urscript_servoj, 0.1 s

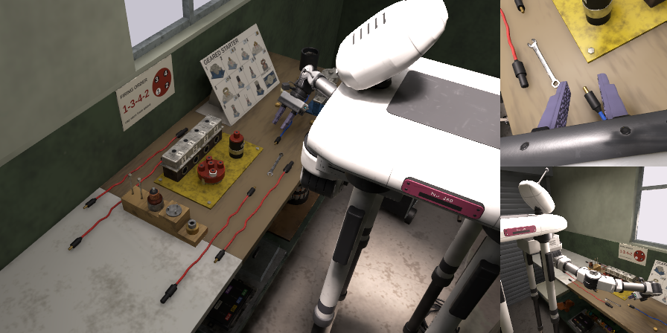R joints 90 82 -96 51 -51 97 -112, 576 -458 89, 21 67 -71, 95 -30 0, 36. Torso joints 668. Base. Camera 30 824 1145, 34 -65 -68, -87 -49 4
servoj([1.5735, 1.4394, -1.6788, 0.8870, -0.8872, 1.7014, -1.9558])
rq_move(171)
set_torso([0.668])
set_base([0.000, 0.000, 0.0000])

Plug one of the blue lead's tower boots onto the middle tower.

servoj([1.5324, 1.4153, -1.6853, 0.7942, -0.9008, 1.7162, -2.0095])
set_base([0.000, 0.000, -0.0001])
